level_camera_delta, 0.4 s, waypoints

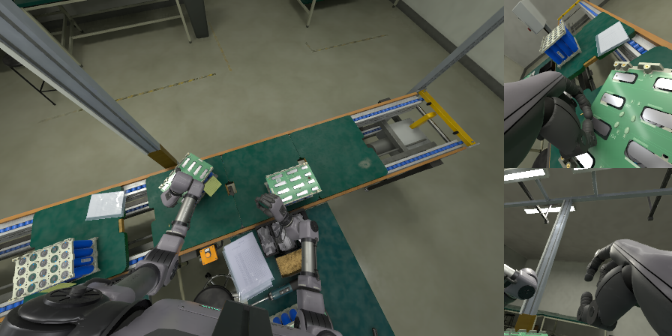R 16 722 131, -86 24 46, -4 -92 40, 7, tips 16 31 108, 22 62 109, 5 43 74, -11 40 66, -27 38 59. L -399 881 172, 0 100 0, 90 0 44, 0, tips 16 -38 109, 21 -52 109, 5 -43 65, -12 -41 58, -27 -38 53. Base. Camera 1829, 0 93 36, 100 0 0

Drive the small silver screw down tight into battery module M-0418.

R500500500500500500501t500501501i500500499m500500499r500500500l500500500 L496501502500595500501t503482490i499516489m500499497r500499498l500499498 B500500500
